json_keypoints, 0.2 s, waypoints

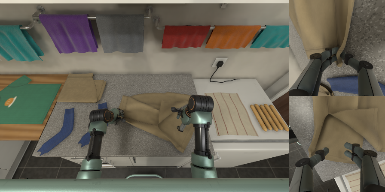R 415 -191 259, 13 10 -99, 95 -29 9, 39, tips 0 -29 145, 12 27 147, -12 27 146. L 497 150 174, 46 -21 -86, -78 37 -50, 1, tips 0 15 144, 12 -2 146, -12 -3 146. Base. Head 0 54. Camera 125 0 909, 58 0 -81, 0 -100 0
{"right": {"points": [400.3, -203.1, 377.1, 387.4, -182.9, 255.9, 443.3, -199.7, 261.3], "thumb": [0.0, -28.7, 145.4], "index": [11.5, 26.9, 146.7], "middle": [-11.5, 27.2, 146.5]}, "left": {"points": [442.8, 175.7, 277.5, 489.4, 154.0, 168.6, 505.5, 146.4, 178.9], "thumb": [0.0, 15.3, 143.7], "index": [11.5, -2.0, 146.2], "middle": [-11.5, -2.7, 146.1]}, "base": [0.0, 0.0, 0.000], "head": [-0.002, 0.949]}

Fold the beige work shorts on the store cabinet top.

{"right": {"points": [424.7, -199.3, 374.9, 408.8, -183.2, 253.2, 468.5, -191.4, 259.4], "thumb": [0.0, -29.5, 145.3], "index": [11.5, 27.8, 146.7], "middle": [-11.5, 28.2, 146.4]}, "left": {"points": [442.7, 175.7, 277.3, 489.5, 153.8, 168.6, 505.2, 146.5, 178.6], "thumb": [0.0, -12.1, 128.5], "index": [11.5, 20.6, 132.6], "middle": [-11.5, 19.4, 132.3]}}
